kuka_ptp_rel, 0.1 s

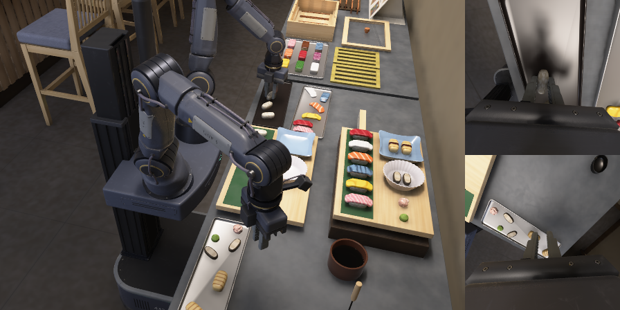R joints -5 14 -36 76 -9 82 -70, 412 -460 1031, 1 0 -100, 64 -77 0, 16. L joints 15 2 -14 122 -23 48 63, 295 380 870, 0 0 -100, 98 -21 0, 20. Torso joints 435. Base. Camera 477 -1025 1753, -17 74 -65, 97 25 2

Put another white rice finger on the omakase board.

R: PTP_REL {A1 -0.02, A2 -0.07, A3 -0.01, A4 0.04, A5 -0.03, A6 0.00, A7 0.00}
L: PTP_REL {A1 -0.77, A2 -1.90, A3 0.71, A4 -0.78, A5 0.12, A6 3.00, A7 -0.82}
L: GRIP(18.8)
